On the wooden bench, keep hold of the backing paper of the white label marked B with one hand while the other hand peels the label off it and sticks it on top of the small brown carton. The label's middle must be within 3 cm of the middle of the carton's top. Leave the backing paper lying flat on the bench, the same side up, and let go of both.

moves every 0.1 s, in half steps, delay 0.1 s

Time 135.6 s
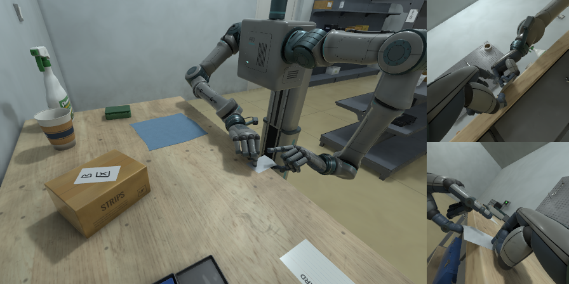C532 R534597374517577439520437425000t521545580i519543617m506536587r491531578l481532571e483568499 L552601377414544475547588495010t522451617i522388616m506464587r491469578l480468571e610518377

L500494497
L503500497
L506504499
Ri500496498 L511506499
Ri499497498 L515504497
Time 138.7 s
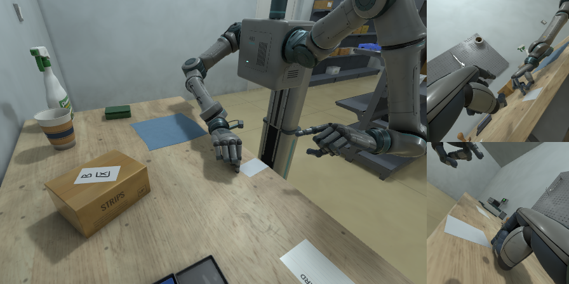C532 R520597366517578439520437425000t521544580i519543617m506536587r491531578l481532571e480559493 L566577363425566490566575493010t523451617i522388616m506464587r491469578l480468571e587490382

R503484503i500496498 L500500500
R509482508i499501500e495502506
R517488517i499503501
R524498522i499504502
R525502523i499504502
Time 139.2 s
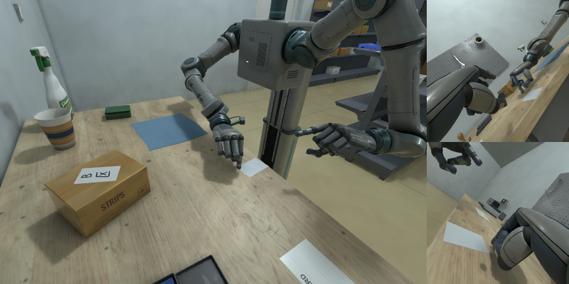C532 R522594367517578439520437425000t521545580i519544617m506536587r491531578l481532571e479559495 L566578363425566490566575493010t523451617i522388616m506464587r491469578l480468571e586490382

R524506522
R517508514i500502501
R509510508
R503512503
R500512500
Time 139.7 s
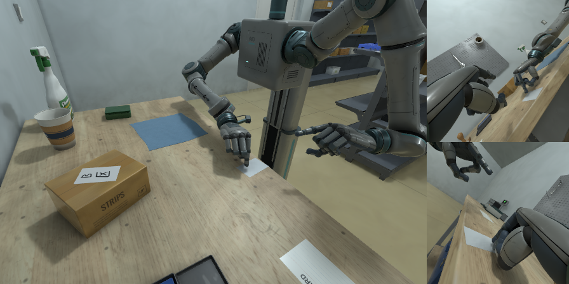C532 R527595372517577439520437425000t521545580i518549619m506536587r491531578l481532571e480564498 L566577363425566490566575493010t523451617i522388616m506464587r491469578l480468571e586490382

R500512500
R500510500
R500506500
hold
Ri499500500
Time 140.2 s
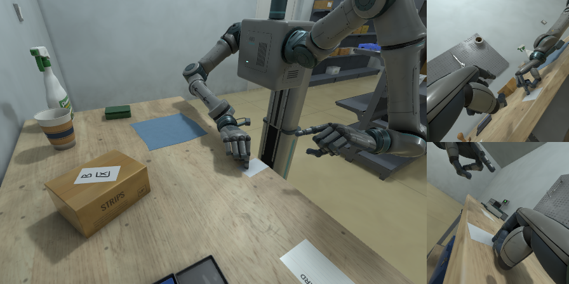C532 R527597372517577439520437425000t521545580i518550619m506536587r491531578l481532571e481565498 L566577363425566490566575493010t523451617i522388616m506464587r491469578l480468571e586490382

hold
R498504499
R491504495i500499500
R485504490
R480504487
R477504487
R477504487
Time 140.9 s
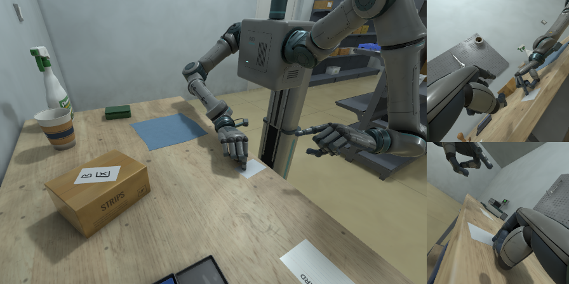C532 R524597371517577439520437425000t521545580i518550619m506536587r491531578l481532571e480564497 L566577363425566490566575493010t522451617i522388616m506464587r491469578l480468571e586490382

R479502488
Ri500498499
hold
hold
R498496499i500499500
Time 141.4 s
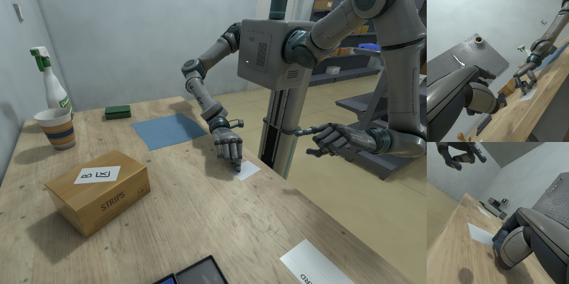C532 R521597368517577439520437425000t521545580i518551619m506537587r491531578l481532571e479561496 L566578363425566490566575493010t523451617i522388616m506464587r491469578l480468571e586490382

R498488499i500501500
R500480500i499500500
R499474502i500499500
R496470512i500497499
R490466522i500499500e478486521
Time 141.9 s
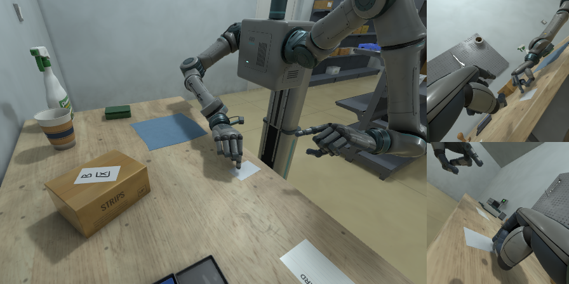C532 R520594368517578439520437425000t521545580i518550619m506537587r491531578l481532571e478558496 L566578363425566490566575493010t523451617i522388616m506464587r491469578l480468571e586490382

R486460533
R483456540
R483454543
R485454544
R486458540
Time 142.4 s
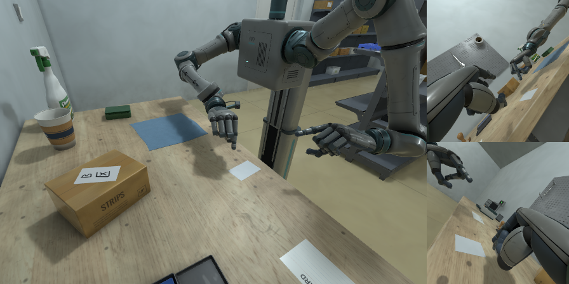C532 R516581379517578439520437425000t521545580i518550619m506537587r491531578l481532571e468550506 L566578363425566490566575493010t522451617i522388616m506464587r491469578l480468571e587490382

R486466533
R492482519
R497494507
R500500500
hold
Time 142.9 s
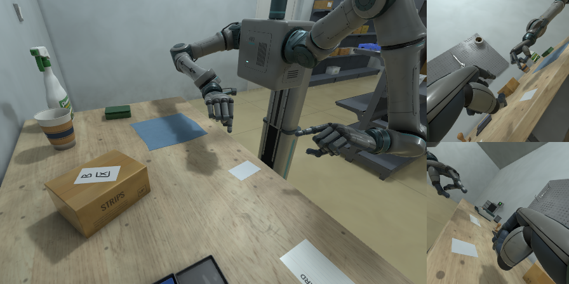C532 R514575385517578439520437425000t521545580i518550619m506537587r491531578l481532571e465546511 L566577363425566490566575493010t522451617i522388616m506464587r491469578l480468571e587490382

hold
hold
hold
hold
hold
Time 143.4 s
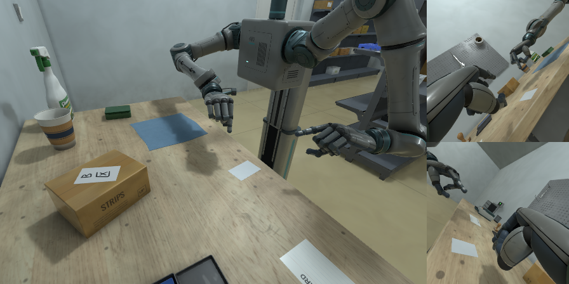C532 R514575385517578439520437425000t521545580i518550619m506537587r491531578l481532571e465546510 L566578363425566490566575493010t523451617i522388616m506464587r491469578l480468571e587490382

hold
hold
hold
hold
hold
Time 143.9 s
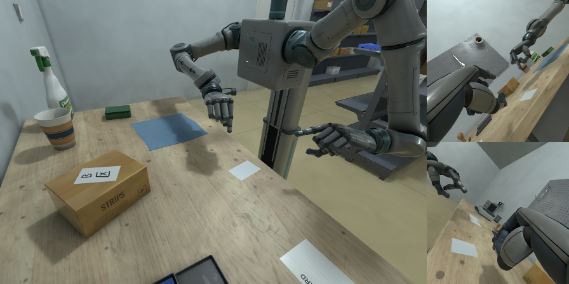C532 R514575385517578439520437425000t521545580i518550619m506537587r491531578l481532571e465546510 L566578363425566490566575493010t523451617i522388616m506464587r491469578l480468571e587490382

done
